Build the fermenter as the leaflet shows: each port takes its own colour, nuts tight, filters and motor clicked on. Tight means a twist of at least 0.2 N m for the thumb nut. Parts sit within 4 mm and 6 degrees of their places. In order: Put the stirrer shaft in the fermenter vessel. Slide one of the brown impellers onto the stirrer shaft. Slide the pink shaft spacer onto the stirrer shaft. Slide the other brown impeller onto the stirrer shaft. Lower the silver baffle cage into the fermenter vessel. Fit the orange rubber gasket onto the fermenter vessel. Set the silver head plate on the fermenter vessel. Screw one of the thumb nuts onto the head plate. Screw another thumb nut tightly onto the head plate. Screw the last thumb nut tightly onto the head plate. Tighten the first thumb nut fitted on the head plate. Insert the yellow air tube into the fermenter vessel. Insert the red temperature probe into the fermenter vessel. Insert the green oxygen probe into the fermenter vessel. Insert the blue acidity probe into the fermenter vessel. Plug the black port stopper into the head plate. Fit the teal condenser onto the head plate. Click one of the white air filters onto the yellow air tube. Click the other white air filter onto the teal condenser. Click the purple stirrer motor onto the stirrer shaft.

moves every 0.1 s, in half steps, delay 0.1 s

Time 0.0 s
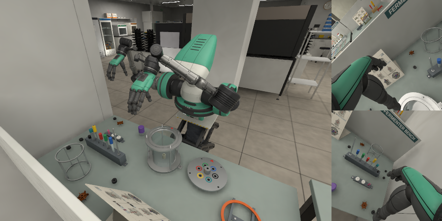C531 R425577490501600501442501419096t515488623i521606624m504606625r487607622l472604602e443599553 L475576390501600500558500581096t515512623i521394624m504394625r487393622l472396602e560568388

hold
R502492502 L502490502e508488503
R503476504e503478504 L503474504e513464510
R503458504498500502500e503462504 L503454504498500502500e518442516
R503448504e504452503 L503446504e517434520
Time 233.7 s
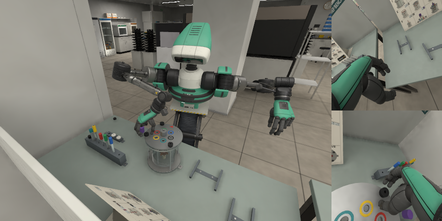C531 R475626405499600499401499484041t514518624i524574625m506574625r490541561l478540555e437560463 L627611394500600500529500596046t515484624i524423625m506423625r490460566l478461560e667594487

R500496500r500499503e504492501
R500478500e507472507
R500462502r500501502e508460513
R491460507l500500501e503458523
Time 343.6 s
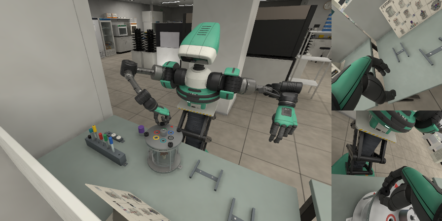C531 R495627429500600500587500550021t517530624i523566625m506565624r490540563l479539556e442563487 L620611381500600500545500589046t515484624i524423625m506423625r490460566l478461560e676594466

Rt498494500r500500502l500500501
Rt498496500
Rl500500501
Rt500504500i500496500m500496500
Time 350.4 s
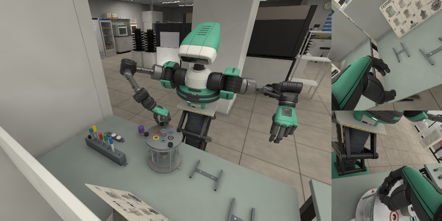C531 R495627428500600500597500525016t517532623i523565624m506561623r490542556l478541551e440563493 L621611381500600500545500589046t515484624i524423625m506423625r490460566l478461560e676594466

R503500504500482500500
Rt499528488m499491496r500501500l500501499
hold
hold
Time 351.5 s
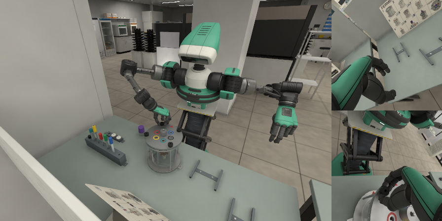C531 R495627428500600500593500536019t519530624i523566625m505561623r490543556l478542551e441563490 L621611381500600500545500589046t515484624i524423625m506423625r490460566l478461560e676594466

Rt499495500i500506501m501507501r500499502l500499501
Rt498493500i500506500m501508501r500500504l501497503
Rt496493500i501506500m501506501r500499504l500498504
Rt497497500i501505500m501503501r500497504l501498504
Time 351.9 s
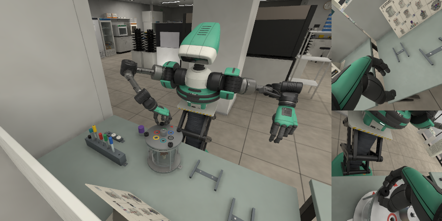C531 R496627429500600500593500536030t518525624i523571625m505568624r490542558l478541552e441563490 L621611381500600500545500589046t515484624i524423625m506423625r490460566l478461560e676594466

R500492500t498499501i501501501r500498504l501500505
R500472500i500497501r500498504l501500504
R494456499500502500500i500496500r500500502e503482506
R482456500500512500500r500500502l500500502e497482522
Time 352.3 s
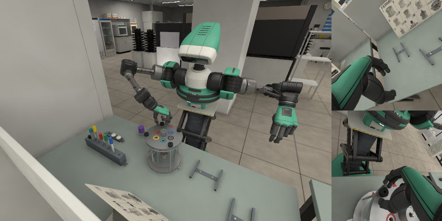C531 R496625429500600500593500536036t515522624i524574626m506571625r490540563l479539558e441563491 L621611381500600500545500589046t515484624i524423625m506423625r490460566l478461560e676594466

R462462499500524500500e489490537
R434464499500534500500r500500502e483498550
R407464498500540500500e483500556
R392464496500542500500e484504556
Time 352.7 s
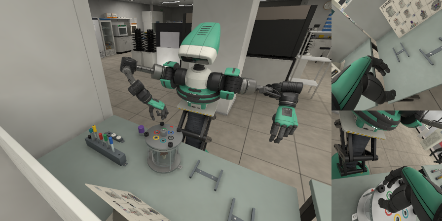C531 R488616428500600500598500521035t515522625i524571625m506571625r490540566l479539559e439560498 L621611381500600500545500589046t515484624i524423625m506423625r490460566l478461560e676594466

R384466495500544500500e487506551
R379472496500548500500e490506545
R378476494500548500500
R377486496500548500500
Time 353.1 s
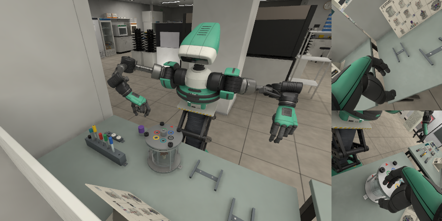C531 R463609427500600500599500488035t515522625i524571625m506571625r490540566l479539560e436561509 L621611381500600500545500589046t515484624i524423625m506423625r490460566l478461560e676594466

R377492496500548502500
R376498494500548502500
R376506494500548500500
R378514494500548500500
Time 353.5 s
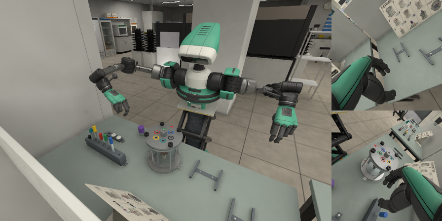C531 R437607426501600500589499454035t515522625i524571625m506571625r490540566l479539560e434564514 L621611381500600500545500589046t515484624i524423625m506423625r490460566l478461560e676594466

R380520494502548502500
R382526494502546502500
R392530494500542502500
R410530494499538504500
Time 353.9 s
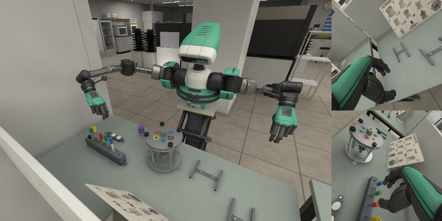C531 R411611425501600501567500426035t515522625i524571625m506571625r490540566l479539560e434567511 L621611381500600500545500589046t515484624i524423625m506423625r490460566l478461560e676594466

R434530493499532504500
R466530496500520502500
R488528498500510502500
hold
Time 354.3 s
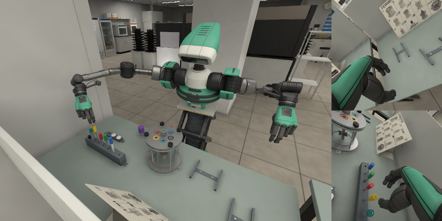C531 R397617424501600500549500413035t515522625i524571625m506571625r490540566l479539560e434571507 L621611381500600500545500589046t515484624i524423625m506423625r490460566l478461560e676594466

hold
R502500498
hold
R500504502
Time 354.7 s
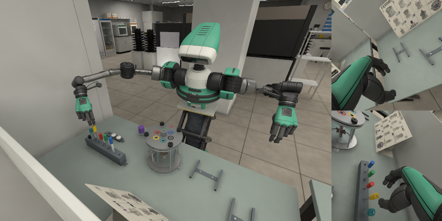C531 R397619424500600500547500412035t515522625i524571625m506571625r490540566l479539560e434571508 L621611381500600500545500589046t515484624i524423625m506423625r490460566l478461560e676594466

R499516506
R501530510
R501540510
R499540508
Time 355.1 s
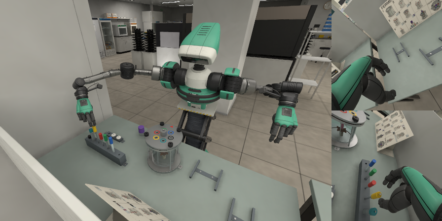C531 R397623425500600500547500412035t515522625i524571625m506571625r490540566l479539560e433572510 L621611381500600500545500589046t515484624i524423625m506423625r490460566l478461560e676594466

R499536504
R500528500
R502516500
hold
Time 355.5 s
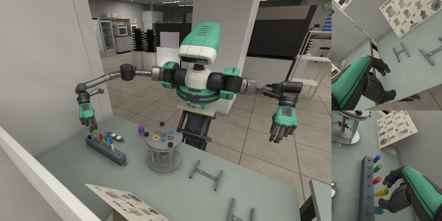C531 R396631426500600500547500412035t515522625i524571625m506571625r490540566l479539560e433575511 L621611381500600500545500589046t515484624i524423625m506423625r490460566l478461560e676594466

hold
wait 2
Rt500505499i500497500m500497500
Rt500511499i500491500m500491500
Rt500512500i500489500m500489500
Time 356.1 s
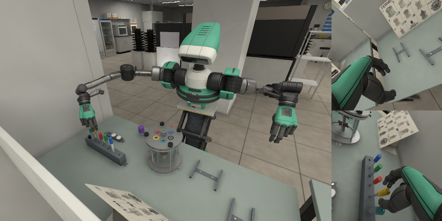C531 R397631426500600500547500412033t515523625i524571625m506571625r490540566l479539560e433576511 L621611381500600500545500589046t515484624i524423625m506423625r490460566l478461560e676594466

Rt500510500i500489500m500489500
Rt500501500i500499500m500499500
Rt501508497i499497499m499496498r500501498l500500498
Rt502516494i498494497m499493496r500500497l501500497
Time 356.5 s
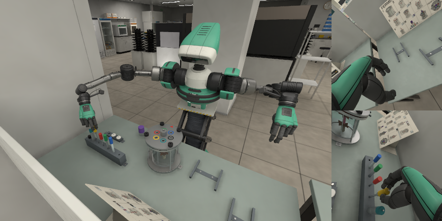C531 R397631426500600500547500412013t515532625i524560625m507561626r490540566l479539560e433576511 L621611381500600500545500589046t515484624i524423625m506423625r490460566l478461560e676594466

Rt502519493i498492497m499490496r500500497
Rt501513496i499493498m500491497r500500497l501501497
Rt500510497i500495499m500493498r500500497
Rm500493497r500500497l500500498
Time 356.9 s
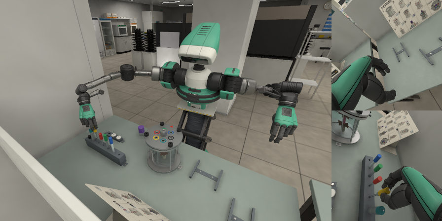C531 R397631426500600500547500412010t516535623i523559625m506560625r490540563l479540556e433576511 L621611381500600500545500589046t515484624i524423625m506423625r490460566l478461560e676594466

Rt500511496r500500497l500500498
Rl500500498
R500496500r500501497l500501498
R500490500
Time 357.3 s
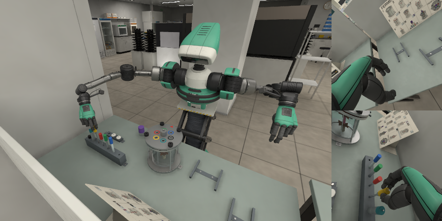C531 R397631426500600500547500412010t516535623i524559625m506560625r490540559l479540553e433576511 L621611381500600500545500589046t515484624i524423625m506423625r490460566l478461560e676594466

R500482500
R500470500r500501499l500501499
R500460500
R502452502
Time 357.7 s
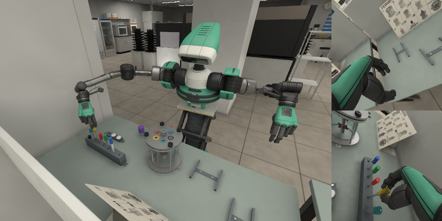C531 R397627426500600500547500412010t516535623i524559625m506560625r490541557l478541552e433575511 L621611381500600500545500589046t515484624i524423625m506423625r490460566l478461560e676594466

R504448503t499511496r500501499l500500499e503478504
R508446503e503476504
R516448504
R526450505
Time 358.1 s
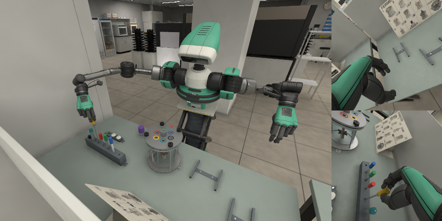C531 R398616426500600500547500412010t515535623i524558625m506560625r490542556l478542551e433571512 L621611381500600500545500589046t515484624i524423625m506423625r490460566l478461560e676594466

R537452507
R552448507
R566444505r499501500
R579440500t500514496i499494498m500492496
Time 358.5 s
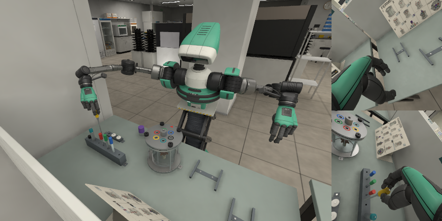C531 R407605428499600500547501412010t515535623i524558625m506560625r490542556l478542551e433568518 L621611381500600500545500589046t515484624i524423625m506423625r490460566l478461560e676594466

R585438495t500516495m500491496e505482523
R592438488500500498500t500517494i498493497m500490495e506478513
R598438479e506476499
R601442471e508472489
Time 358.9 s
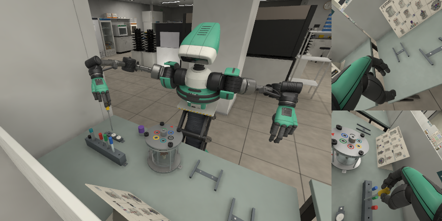C531 R425592426500600500547500412009t515535623i523558624m506560625r490543556l478542551e434565523 L621611381500600500545500589046t515484624i524423625m506423625r490460566l478461560e676594466

R601446467t500516495m500490496e509470481
R602452463t500510497i500496499m500493497r500500499e511466475
R602458457e515462466
R603462453e517460460
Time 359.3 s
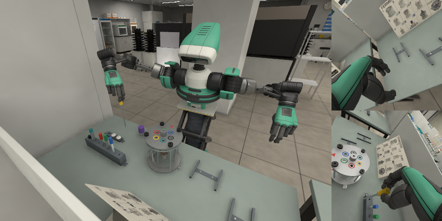C531 R447581419500600501547501412010t515534624i524558624m507560625r490543556l478542551e436558519 L621611381500600500545500589046t515484624i524423625m506423625r490460566l478461560e676594466

R603468451e520462454
R601474453t500512496e522464453
R597482454t500511497e524468453
R588486459t500513496m499492496e526470457
